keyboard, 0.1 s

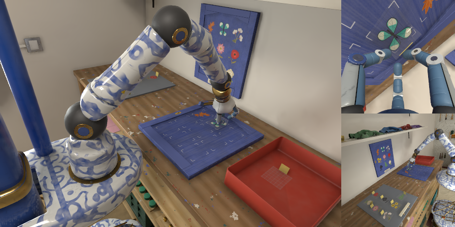R 264 535 832, 29 88 38, 54 -48 69, 23, tips 0 -23 145, 16 9 144, -15 8 143. Base. Camera 593, 2 53 85, 100 -3 0

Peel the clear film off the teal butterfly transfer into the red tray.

> a1 s1 q3 j2 z21
